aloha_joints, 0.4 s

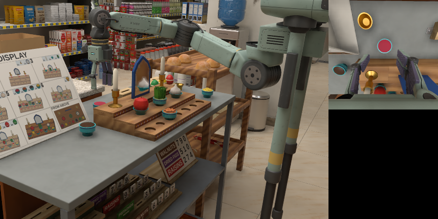R joints 16 107 -88 73 -74 97 58, 781 221 122, -1 0 -100, 0 -100 0, 70. Torso joints 612. Base. Camera -90 1286 475, 46 -83 -31, -87 -50 5
[0.283, 1.865, -1.533, 1.270, -1.289, 1.701, 1.011, 0.59, 0.612, 0.000, 0.000, 0.000]

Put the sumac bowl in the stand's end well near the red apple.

[0.298, 1.807, -1.578, 1.303, -1.337, 1.631, 1.011, 0.59, 0.612, 0.000, 0.000, 0.000]
